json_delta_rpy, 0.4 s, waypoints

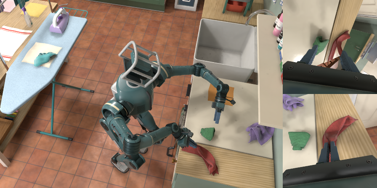R 516 -28 933, 67 31 -68, 41 -91 0, 6. L 539 191 966, 30 -64 -71, 31 -64 71, 70. Base. Camera 739 -856 2458, -37 49 -79, 79 61 0

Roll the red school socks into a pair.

{"right": {"position": {"x": -33.7, "y": -2.9, "z": -33.0}, "rotation": {"roll": -0.5, "pitch": 1.8, "yaw": 0.1}, "grip": 0.07}, "left": {"position": {"x": 0.0, "y": 0.1, "z": 0.2}, "rotation": {"roll": 0.4, "pitch": 0.0, "yaw": 0.4}}, "base": {"forward": 0.0, "left": -0.1, "turn_left": 0.0}}
